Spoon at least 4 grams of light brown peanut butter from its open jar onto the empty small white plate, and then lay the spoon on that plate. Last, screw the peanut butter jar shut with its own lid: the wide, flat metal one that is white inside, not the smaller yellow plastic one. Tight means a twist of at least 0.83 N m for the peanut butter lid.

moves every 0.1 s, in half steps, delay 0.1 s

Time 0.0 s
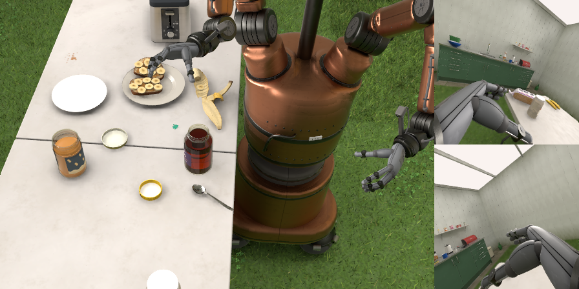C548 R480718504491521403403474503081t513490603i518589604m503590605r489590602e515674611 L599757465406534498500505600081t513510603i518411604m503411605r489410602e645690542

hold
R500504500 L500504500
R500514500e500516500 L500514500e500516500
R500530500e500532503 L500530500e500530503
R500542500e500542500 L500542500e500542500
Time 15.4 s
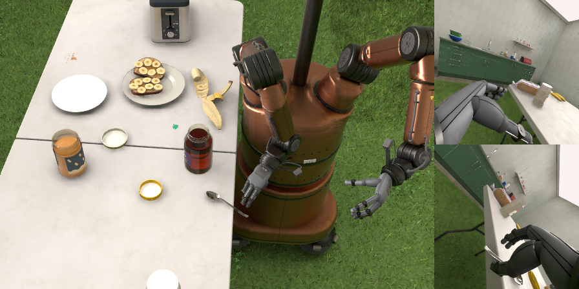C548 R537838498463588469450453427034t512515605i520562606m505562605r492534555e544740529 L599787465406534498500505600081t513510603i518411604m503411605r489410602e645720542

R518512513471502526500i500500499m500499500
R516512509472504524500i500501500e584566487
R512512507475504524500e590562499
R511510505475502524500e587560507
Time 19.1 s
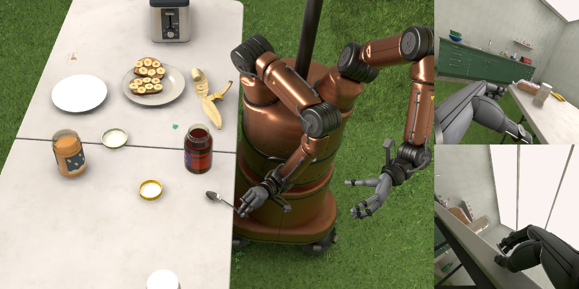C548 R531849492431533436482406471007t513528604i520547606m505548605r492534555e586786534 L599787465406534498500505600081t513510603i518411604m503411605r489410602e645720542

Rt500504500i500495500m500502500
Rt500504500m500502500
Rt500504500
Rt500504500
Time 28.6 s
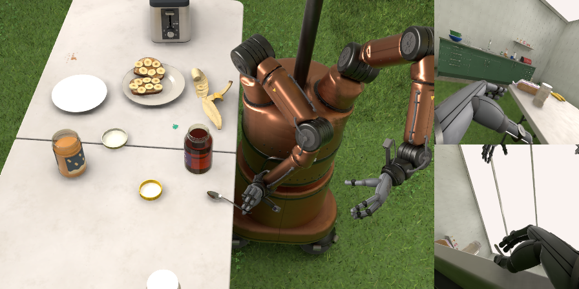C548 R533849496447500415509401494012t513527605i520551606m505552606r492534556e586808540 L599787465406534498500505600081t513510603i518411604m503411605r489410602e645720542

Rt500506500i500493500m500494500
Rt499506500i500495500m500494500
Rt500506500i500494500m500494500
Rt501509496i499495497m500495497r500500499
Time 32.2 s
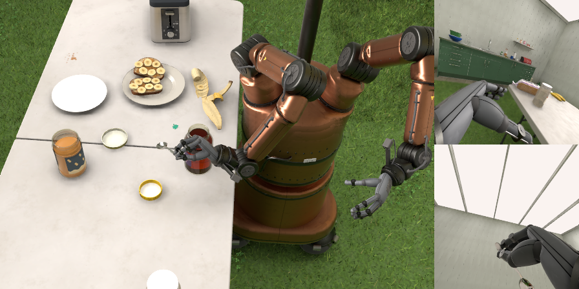C548 R478782495409509459473413541000t513536604i520544605m505545605r492536547e565742532 L599787465406534498500505600081t513510603i518411604m503411605r489410602e645720542

R412466525479502477500
R410470528481500476500
R409474530481500476500
R407476531479500475500
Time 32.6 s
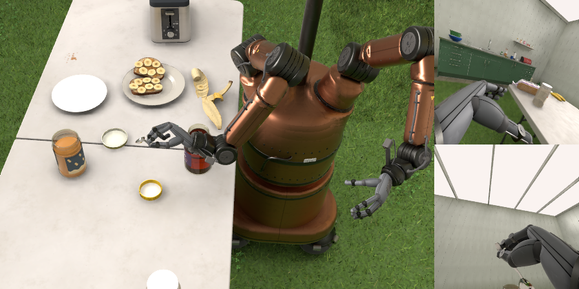C548 R456775502412520457457428555000t513536604i520544605m505545605r492536547e551731535 L599788465406534498500505600081t513510603i518411604m503411605r489410602e645720542

R406476530479498475500
R404476533478498476500
R401476534476498475500
R400476535475500477500
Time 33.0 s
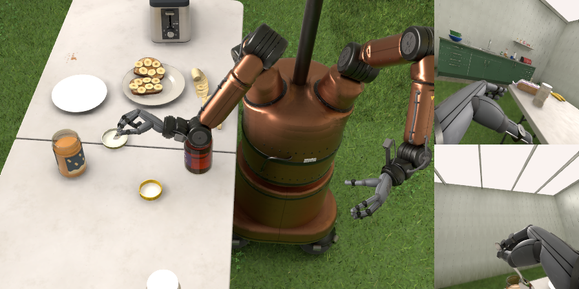C548 R438771507416528453446445564000t513536604i520544605m505545605r492536547e535721543 L599788465406534498500505600081t513510603i518411604m503411605r489410602e645720542

R398476537477500481500
R406480537477500488500
R413486538479502495500t506536476i494478488
R420492538479504505500
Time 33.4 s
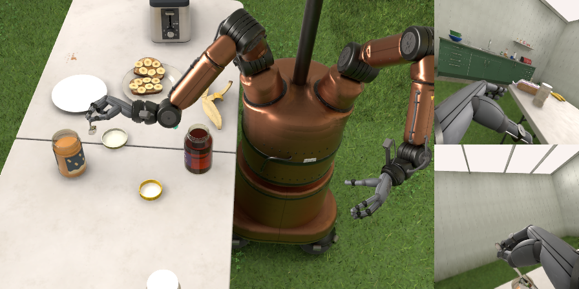C548 R415767516418526449442464573000t513536604i520544606m505545605r492536547e521718549 L599787465406534498500505600081t513510603i518411604m503411605r489410602e645720542

R426496537478504509500
R435504534482504511500
R446514530485506511500
R468530516490504507500
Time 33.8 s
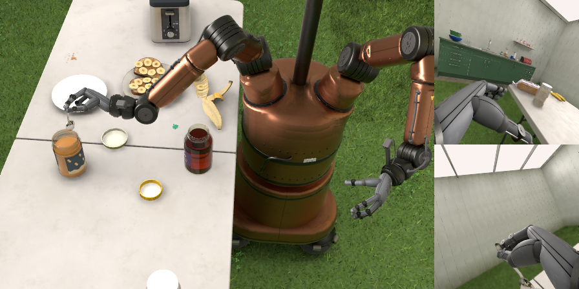C548 R403767523415514449447469579000t513536604i520544606m505545605r492536547e511724546 L599787465406534498500505600081t513510603i518411604m503411605r489410602e645720542

R487538508
R499528502499500502500
hold
hold
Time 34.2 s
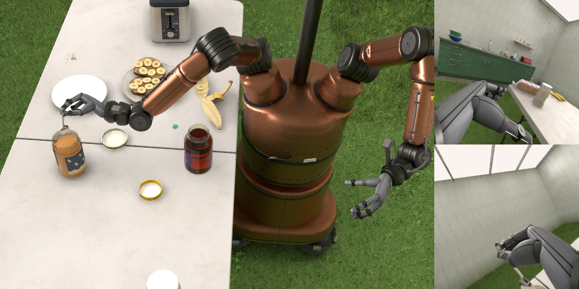C548 R401773523415511449448470580000t513536604i520544606m505545605r492536547e509729543 L599787465406534498500505600081t513510603i518411604m503411605r489410602e645720542

hold
hold
R506518499508494509500
R510536497514490515500
R506548499508492509500
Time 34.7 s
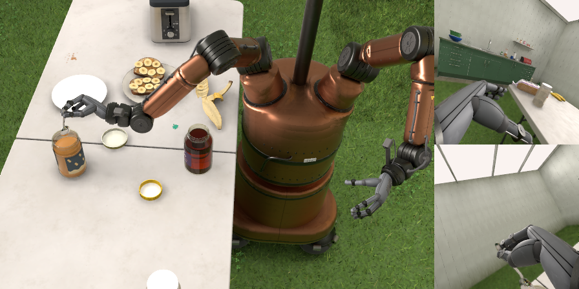C548 R402778523416509446447462576000t513536604i520544606m505545605r492536547e508733540 L599788465406534498500505600081t513510603i518411604m503411605r489410602e645720542

R500548503499496502500e491536478
R498542506494498498500e492530484
R498538503
R499534502
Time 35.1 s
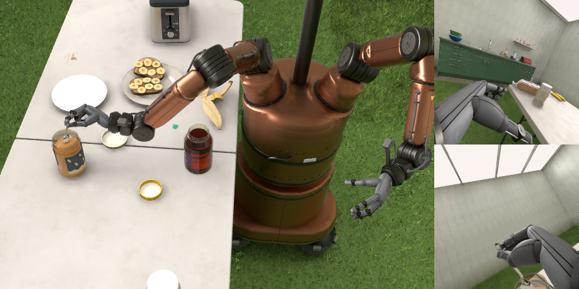C548 R402786524417509445445464576000t513536604i520544606m505545605r492536547e506740536 L599788465406534498500505600081t513510603i518411604m503411605r489410602e645720542

R500530500
R502526501
R503524500502500501500
R501522498
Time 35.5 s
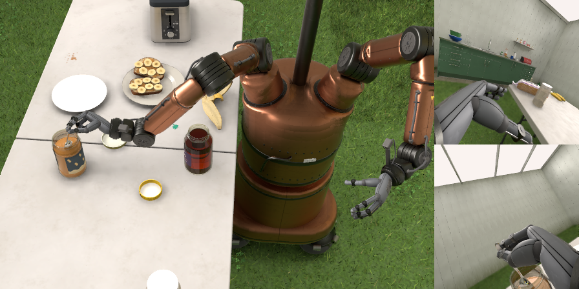C548 R402792524417509445446464576000t513536604i520544606m505545605r492536547e505744534 L599787465406534498500505600081t513510603i518411604m503411605r489410602e645720542

R501520498504500501500
R500520500
R500518500503500502500
R501516498503500502500
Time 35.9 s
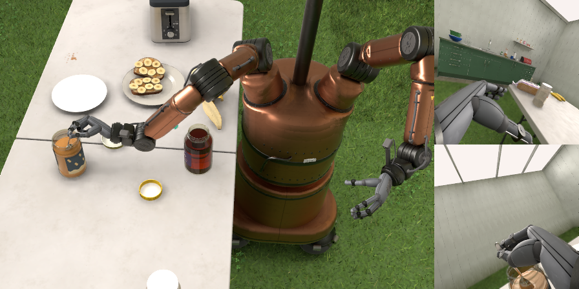C548 R402797523417509445446461575000t513536604i520544606m505545605r492536547e504749532 L599787465406534498500505600081t513510603i518411604m503411605r489410602e645720542

R501512498505500504500
R503510500506498505500
R503510500508498506500
R501510498510498507500
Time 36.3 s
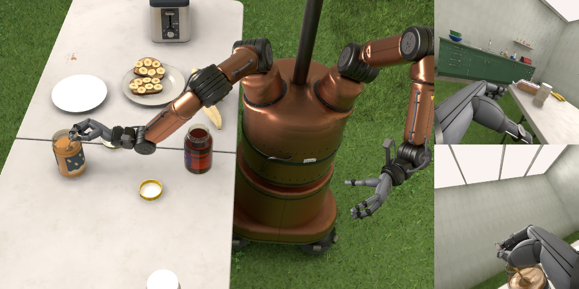C548 R403800523417509445447456572000t513536604i520544606m505545605r492536547e503752531 L599787465406534498500505600081t513510603i518411604m503411605r489410602e645720542

R502508497511498508500
R502506497512498507500
R502504497511498505500
R501504498510498507500
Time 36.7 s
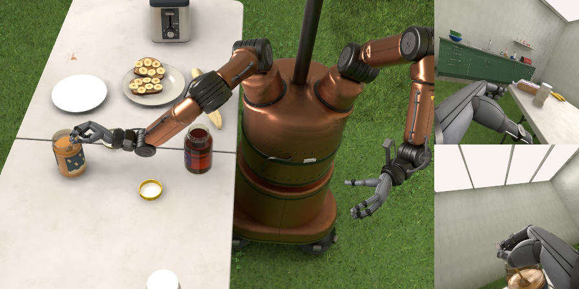C548 R403801522418510444448448568000t513536604i520544606m505545605r492536547e504756529 L599787465406534498500505600081t513510603i518411604m503411605r489410602e645720542

R501504498510498507500
R503504500511498505500
R503502500511498505500
R502502497510498507500
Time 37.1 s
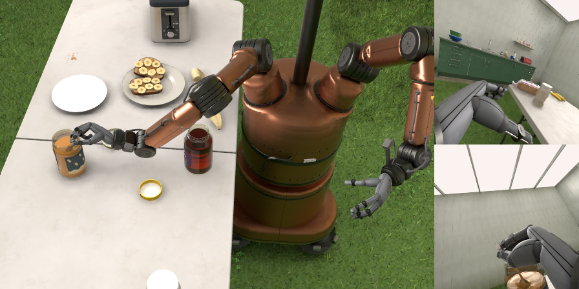C548 R404802522418510443450439562000t513536604i520544606m505545605r492536547e504759528 L599787465406534498500505600081t513510603i518411604m503411605r489410602e645720542

R502502497510498507500
R502500497512498507500t506535476i494477486m498480485
R504500498512498507500
R505498496511498508500
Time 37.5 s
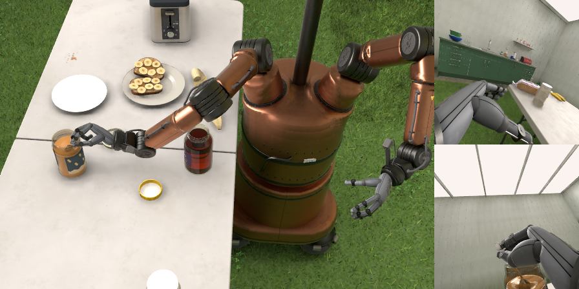C548 R404803521418511443452433556000t513535604i520544605m505544605r492536547e504762527 L599787465406534498500505600081t513510603i518411604m503411605r489410602e645720542

R504498495512498507500
R505496494512498507500
R505494494512498507500
R505494494512498507500
